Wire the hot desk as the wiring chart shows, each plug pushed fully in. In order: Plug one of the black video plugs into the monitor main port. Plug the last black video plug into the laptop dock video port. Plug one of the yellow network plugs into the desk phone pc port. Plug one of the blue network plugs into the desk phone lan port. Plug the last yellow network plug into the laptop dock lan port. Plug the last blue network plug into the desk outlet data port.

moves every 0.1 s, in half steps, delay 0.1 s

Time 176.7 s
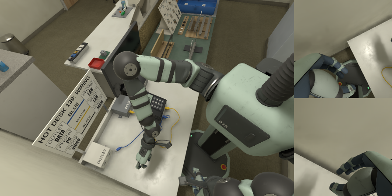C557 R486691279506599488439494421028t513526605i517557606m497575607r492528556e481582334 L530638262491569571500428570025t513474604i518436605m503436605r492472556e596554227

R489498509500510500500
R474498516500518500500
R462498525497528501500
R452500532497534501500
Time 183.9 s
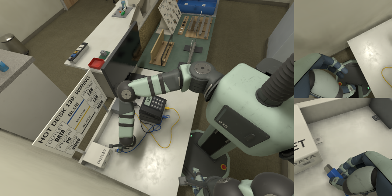C557 R441726300464576446483551584007t519533604i519553606m503551607r492528556e472621337 L530638262491569571500428570025t513474604i518436605m503436605r492472556e596554227

R509496494469518503500
R509496494468518500500
R509496494468516500500
R507496493468516500500
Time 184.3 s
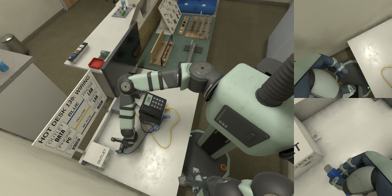C557 R442725298455562435493570571007t519533604i519553606m503551607r492528556e472622347 L529638262491569571500428570025t513474604i518436605m503436605r492472556e596554227

R508498491468516500500
R507498493467518502500
R508498491467518502500
R507498490470518501500
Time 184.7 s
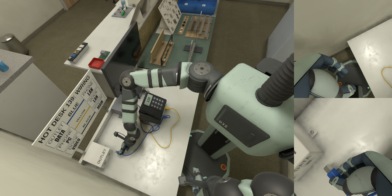C557 R443724297446545429501585553007t519533604i519553606m503551607r492528556e473624355 L529638262491569571500428570025t513474604i518436605m503436605r492472556e596554227

R506498487470516501500
R507496486468516500500
R506496485468518500500
R505496482469520503500
